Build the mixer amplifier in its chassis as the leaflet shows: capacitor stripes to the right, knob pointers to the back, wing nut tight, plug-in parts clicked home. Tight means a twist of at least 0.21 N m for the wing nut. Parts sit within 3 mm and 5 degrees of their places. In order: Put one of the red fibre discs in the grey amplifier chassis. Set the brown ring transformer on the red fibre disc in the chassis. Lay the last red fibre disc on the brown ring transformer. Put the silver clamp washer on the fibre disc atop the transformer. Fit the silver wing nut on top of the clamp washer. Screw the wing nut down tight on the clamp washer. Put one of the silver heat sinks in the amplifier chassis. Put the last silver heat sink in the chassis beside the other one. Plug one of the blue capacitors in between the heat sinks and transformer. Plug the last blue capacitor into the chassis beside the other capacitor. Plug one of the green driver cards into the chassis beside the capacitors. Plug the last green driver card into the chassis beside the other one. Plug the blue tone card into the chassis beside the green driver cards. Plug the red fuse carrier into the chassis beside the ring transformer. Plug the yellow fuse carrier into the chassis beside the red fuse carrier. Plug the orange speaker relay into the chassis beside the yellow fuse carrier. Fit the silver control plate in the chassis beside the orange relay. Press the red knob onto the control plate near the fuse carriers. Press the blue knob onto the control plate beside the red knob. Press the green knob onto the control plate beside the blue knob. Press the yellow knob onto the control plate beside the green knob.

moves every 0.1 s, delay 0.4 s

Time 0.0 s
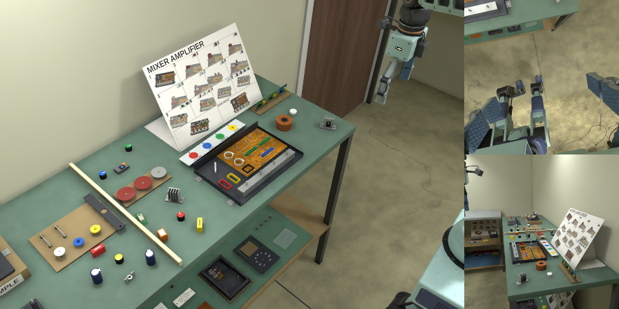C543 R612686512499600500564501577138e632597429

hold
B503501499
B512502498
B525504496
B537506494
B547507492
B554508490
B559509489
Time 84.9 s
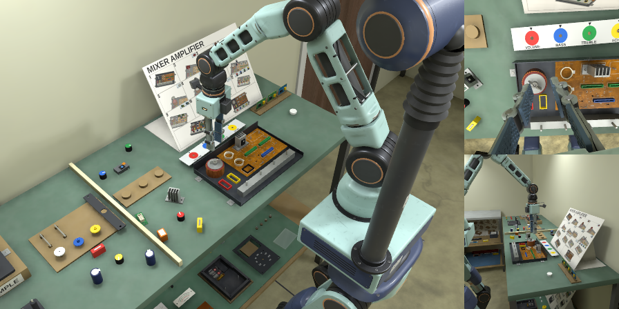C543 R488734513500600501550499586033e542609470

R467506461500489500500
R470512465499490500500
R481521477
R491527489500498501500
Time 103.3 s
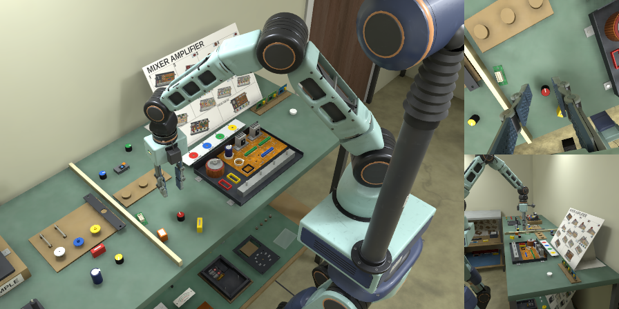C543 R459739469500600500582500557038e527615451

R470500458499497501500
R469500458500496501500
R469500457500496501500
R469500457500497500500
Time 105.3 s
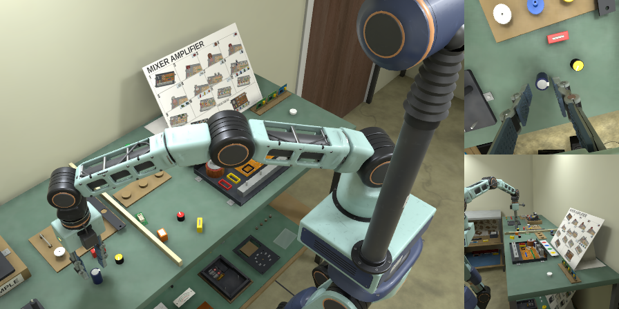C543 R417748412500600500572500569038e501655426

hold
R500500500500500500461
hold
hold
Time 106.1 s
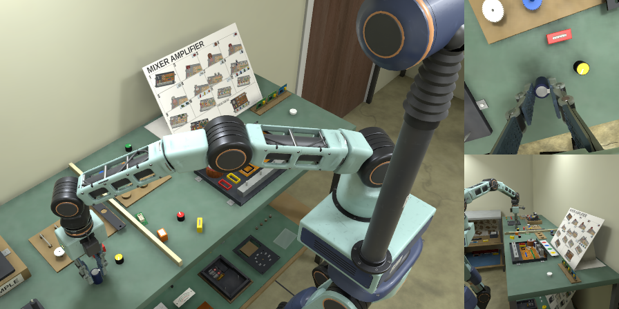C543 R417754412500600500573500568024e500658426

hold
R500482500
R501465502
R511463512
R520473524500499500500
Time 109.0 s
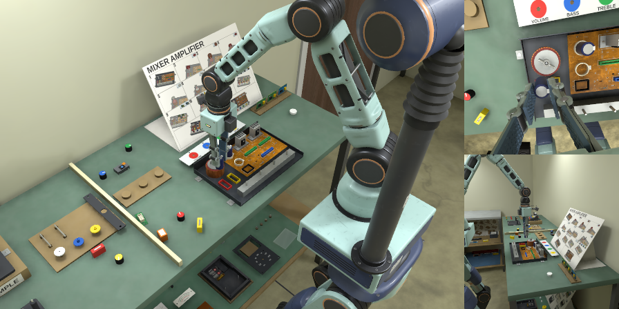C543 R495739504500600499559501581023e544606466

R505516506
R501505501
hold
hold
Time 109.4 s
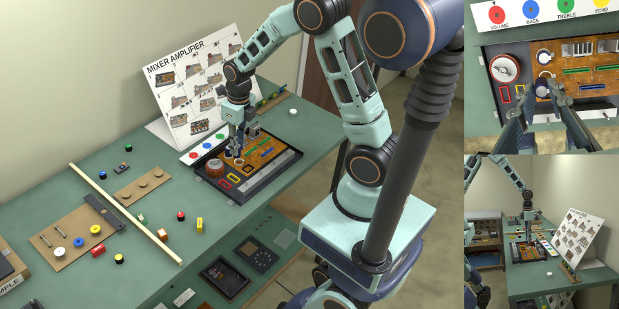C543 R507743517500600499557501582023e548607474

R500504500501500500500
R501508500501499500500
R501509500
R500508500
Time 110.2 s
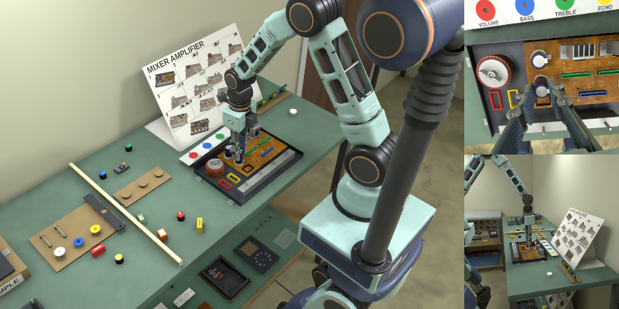C543 R508749518500600501556499583023e545610477

R499511500
hold
hold
R500505500
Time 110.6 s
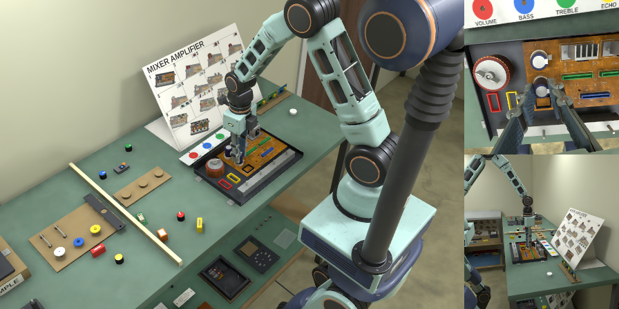C543 R508751518500600500556500583023e543611479

R500500500
R500499500
R499498500
hold
hold
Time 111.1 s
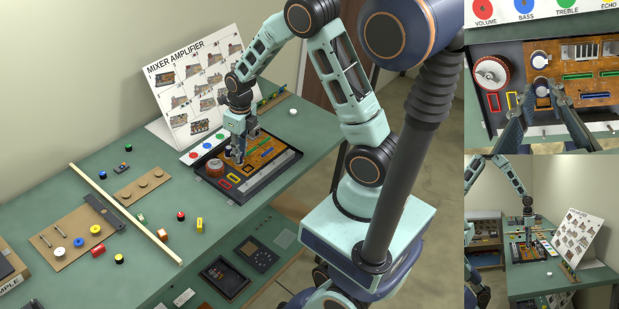C543 R508751518500600500556499583023e544611479

R499498500500500500510
R499498500500500500506
hold
R501500500
R501501500
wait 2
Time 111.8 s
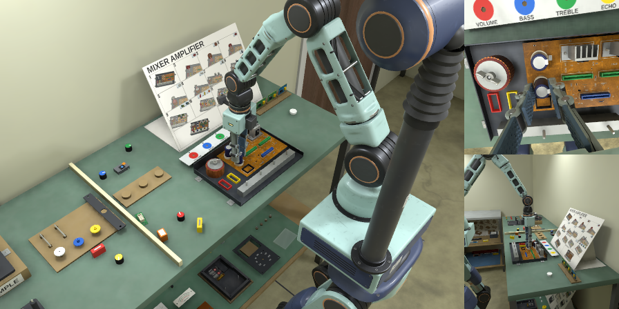C543 R508750518500600501556500583029e544611478

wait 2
R500483500
R501467502500501500487
R505464512500506500500
R509472525500513500500
R513484537500520500500
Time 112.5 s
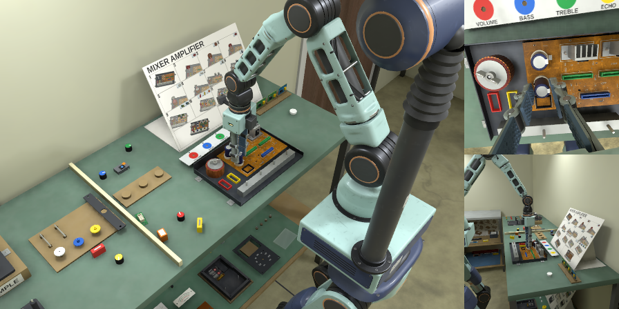C543 R508748518500600500556500583029e545609477

R515496542500524500500e494508514
R516500545500527500500
R516501544500527500500
R517500543500526500500
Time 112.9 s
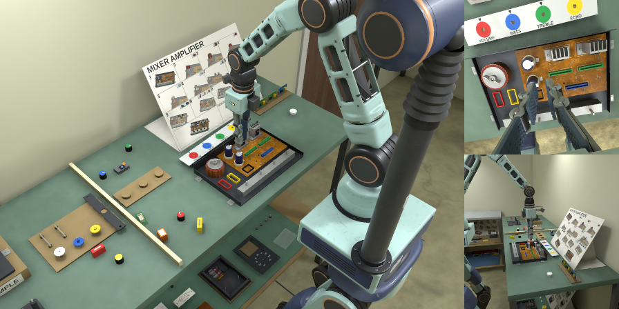C543 R511736526500600501567500575016e550606474

R516500543500526500500
R516501544501526500500
R516501545501527500500
R516500544500527500500
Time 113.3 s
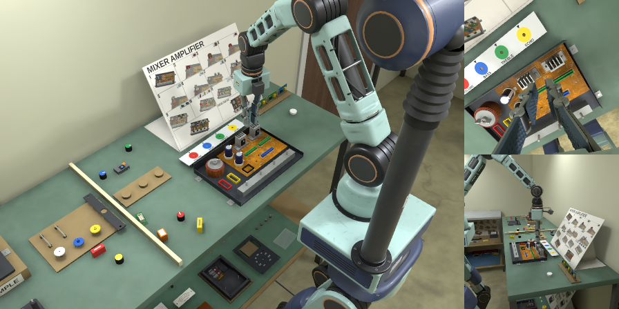C543 R518736545500600500591500542016e548610482

R516500543501526500500
R516500543501526500500
R515500544501526500500
R516501544501526500500
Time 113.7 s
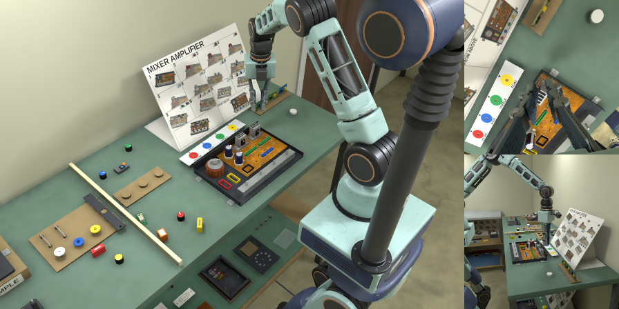C543 R526735567500600499600500497016e545620495

R516501544501527500500
R515504543501526501500
R514509540501524501500
R510519527501515500500
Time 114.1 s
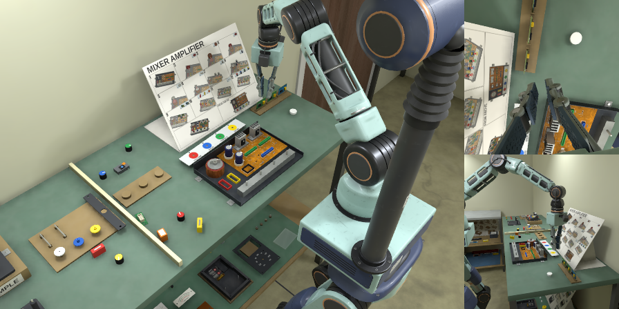C543 R533736587501600499591499458016e545632507

R505525514
R501517506
R500505502
hold
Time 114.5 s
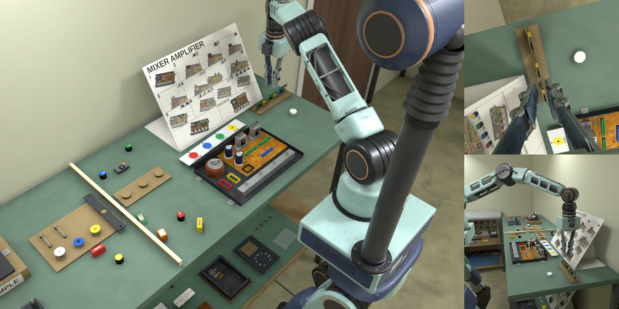C543 R539738602500600499572499431016e548644517

hold
R500506500
R501512500
R501514501
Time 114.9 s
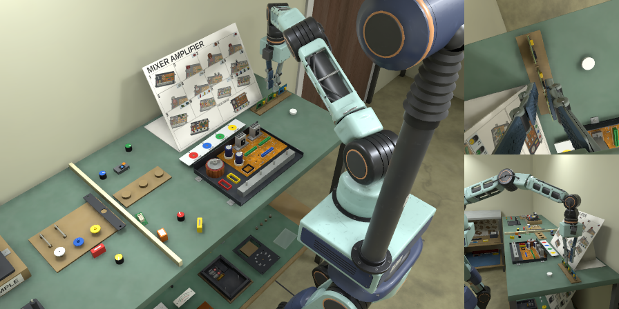C543 R540744604500600500571500430016e549651521

R500512501
R500507500
hold
hold
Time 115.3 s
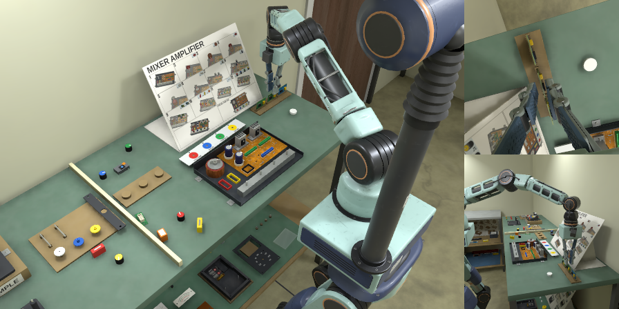C543 R540748604500600500572500430016e549653521

R500500500500500500484
hold
hold
hold
hold
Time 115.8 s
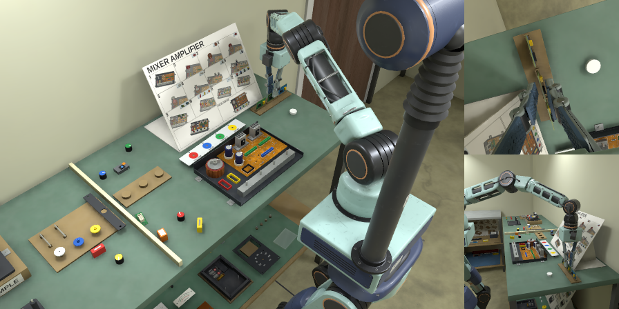C543 R540750604500600500572500430016e549653521

hold
hold
hold
hold
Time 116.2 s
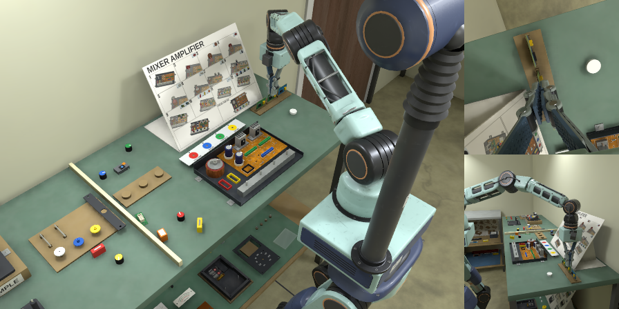C543 R540750604500600500572500430001e549653521

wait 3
R501482499
R500463498
R498455490
R494461480500500500500
R490476466
R486492453e484463464
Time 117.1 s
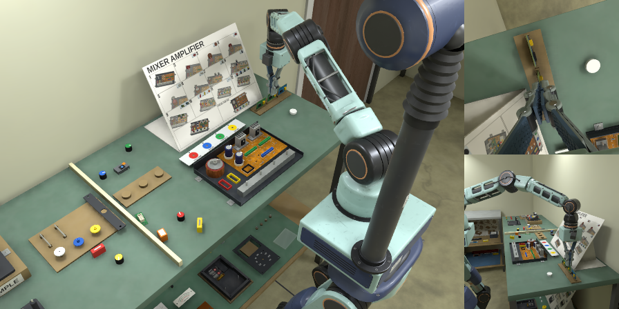C543 R540748605500600500572500430000e549652521

R485500448e484466462
R484500447e488469462
R485499447
R485500447
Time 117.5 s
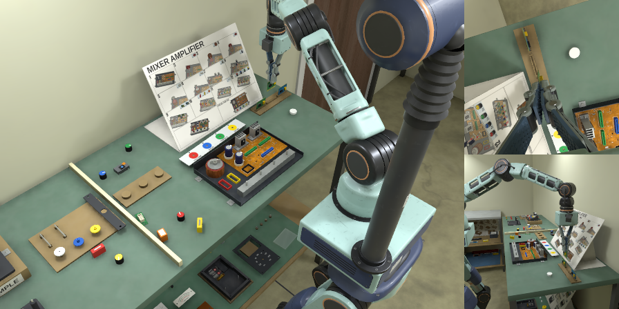C543 R537731596500600501572501430000e547636512

R485500449
R485500448
R485500448
R485501449
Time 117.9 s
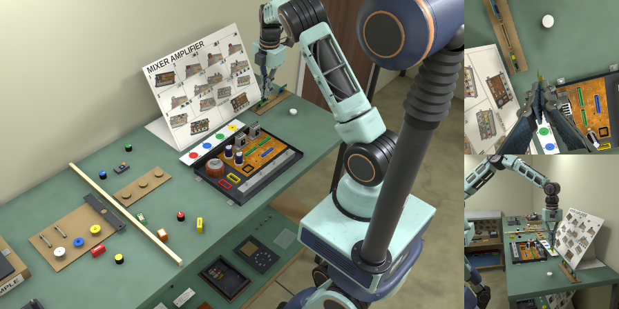C543 R530731570500600501571501430000e542619490

R486508453499500500500
R487517458
R492526473
R497529489
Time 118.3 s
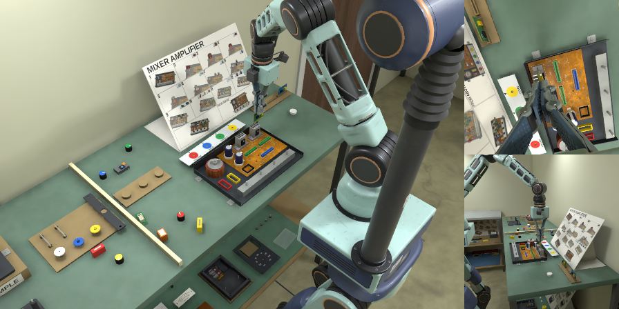C543 R524731549500600501571501430000e542612478

R499520498
R499507500
hold
hold
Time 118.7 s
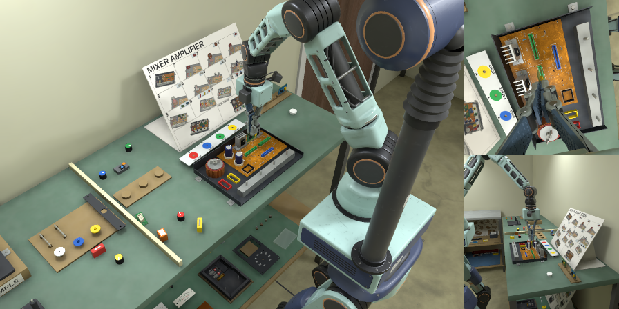C543 R519738532500600501571500430000e541609471

hold
hold
R500503501
R500507502
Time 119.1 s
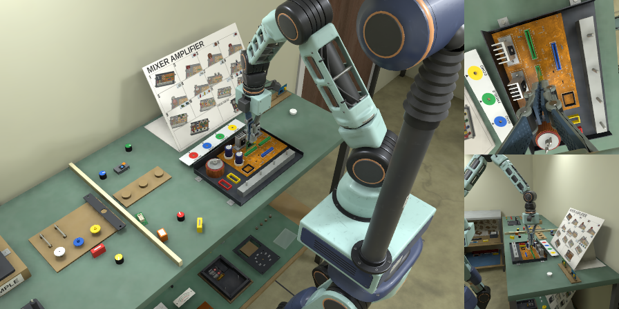C543 R518744531500600500571500430000e539611473

R500509502
R500508500
R499508499500499501500
R500508500
R500509500500500500500
